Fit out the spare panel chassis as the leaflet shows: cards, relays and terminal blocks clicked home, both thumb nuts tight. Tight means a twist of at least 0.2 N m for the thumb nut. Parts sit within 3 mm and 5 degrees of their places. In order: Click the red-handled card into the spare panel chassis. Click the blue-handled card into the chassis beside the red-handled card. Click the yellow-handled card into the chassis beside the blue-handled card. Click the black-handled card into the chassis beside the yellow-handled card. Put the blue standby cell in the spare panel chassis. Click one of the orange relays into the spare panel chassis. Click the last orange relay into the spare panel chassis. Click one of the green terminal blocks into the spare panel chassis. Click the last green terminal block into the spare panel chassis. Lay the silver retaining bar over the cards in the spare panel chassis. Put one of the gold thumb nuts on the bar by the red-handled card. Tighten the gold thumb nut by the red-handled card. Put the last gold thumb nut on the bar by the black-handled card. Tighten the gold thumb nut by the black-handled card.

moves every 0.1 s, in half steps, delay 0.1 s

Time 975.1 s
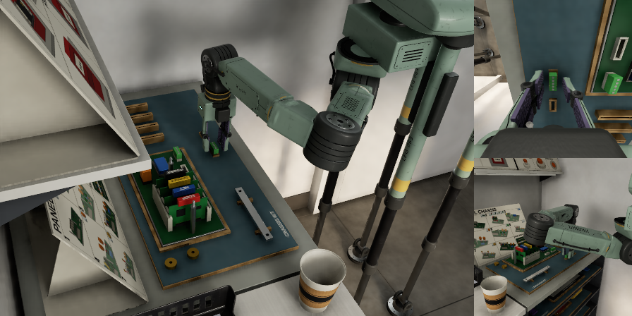C540 R502721529500600500409500459034e559659459

hold
R500500500500500500466
hold
hold
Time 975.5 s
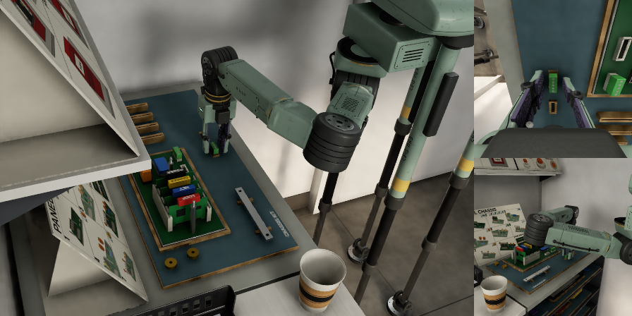C540 R502722529500600500409500459033e559659459

hold
hold
hold
hold
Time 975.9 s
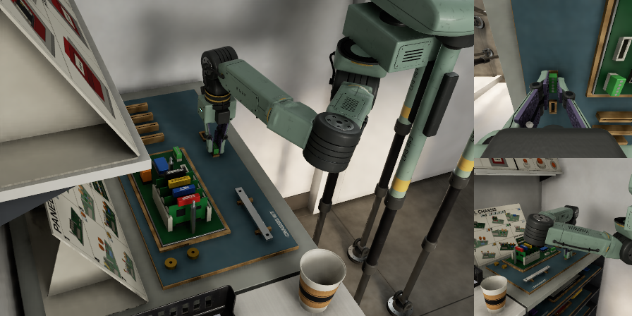C540 R502722529500600500409500459013e559659459

hold
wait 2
R500486500
R497472497e502496501
R485468479
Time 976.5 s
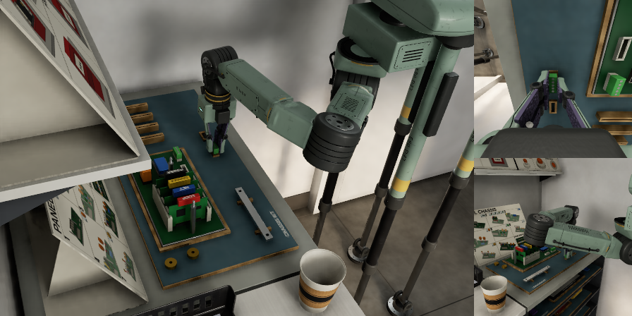C540 R502721529500600500409500459013e559659459

R470472459
R453472436
R444476423
R444484423
